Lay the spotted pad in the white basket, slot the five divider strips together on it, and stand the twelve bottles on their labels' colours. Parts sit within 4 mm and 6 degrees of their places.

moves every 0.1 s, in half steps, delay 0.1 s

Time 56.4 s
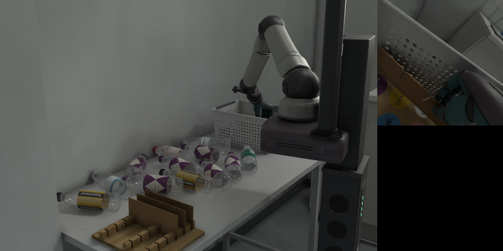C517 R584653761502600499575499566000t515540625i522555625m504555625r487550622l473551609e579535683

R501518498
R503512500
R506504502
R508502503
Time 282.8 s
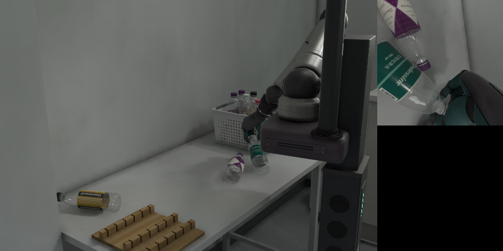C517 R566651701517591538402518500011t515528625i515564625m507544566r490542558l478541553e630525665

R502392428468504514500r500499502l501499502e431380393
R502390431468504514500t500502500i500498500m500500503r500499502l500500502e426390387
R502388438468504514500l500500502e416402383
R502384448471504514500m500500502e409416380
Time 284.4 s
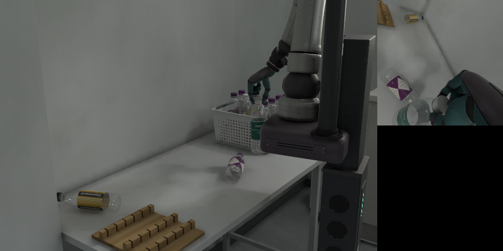C517 R566604677500600500400500501012t515527624i515564626m507543572r490541564l478540558e599489620

hold
hold
R502500501
hold
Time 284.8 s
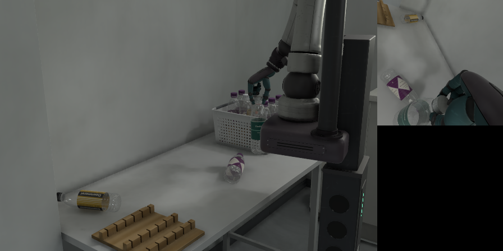C517 R566604677500600500400500501012t515527624i515564626m507543572r490541564l478540558e599489620

hold
R500472510500510500500t500504499i501496499m500500499l501500499
R501442523500522500500i501495499m500500498r500500499
R500408534500536500500t500505499i501494499r500500498l500500498
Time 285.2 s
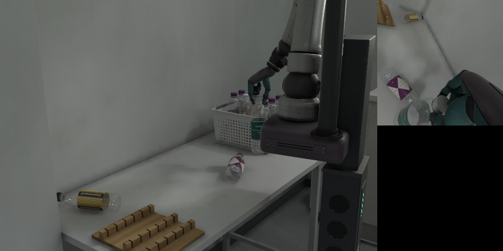C517 R566603677500600500400500502012t515527624i515564626m507543572r490541564l479540558e599489620

R500392542500542500500m500500498l500500498
R502382546502546501500t500505499m500500498r500501498
R501378547500548503500
R501380547500548503500
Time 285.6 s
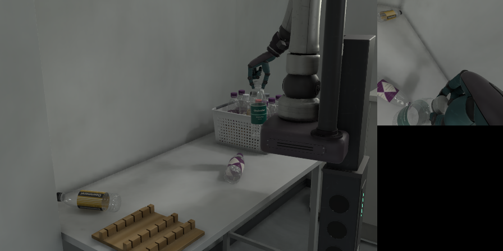C517 R566587684500600500403500523011t515528624i515563626m507544569r490541562l479540556e590487608

R500384552500548503500
R501400562502548501500
R502416574500548500500
R505442591500548500500
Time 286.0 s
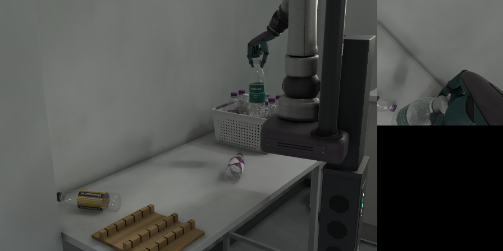C517 R566568692499600501413499549011t515528624i515563626m507544569r490541561l479540555e585488599

R504464606500548500500
R505484618502548501500
R504496627502548501500
R504502630503548502500
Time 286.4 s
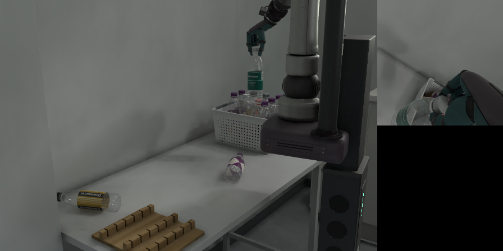C517 R567560709500600501430499571011t515528624i515563626m507544569r490541561l479540555e589487606

R503504629502548501500
R503504614502542501500
R502504594503534500500
R502502560503522500500
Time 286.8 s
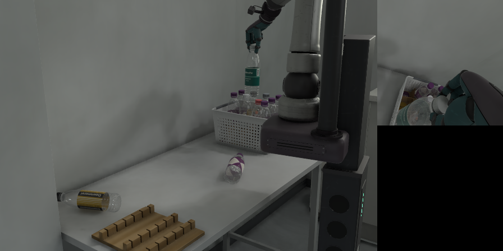C517 R567560730499600501451499587011t515528624i515563626m507544569r490541561l479540555e596489622

R501500530
hold
hold
Rt501505499
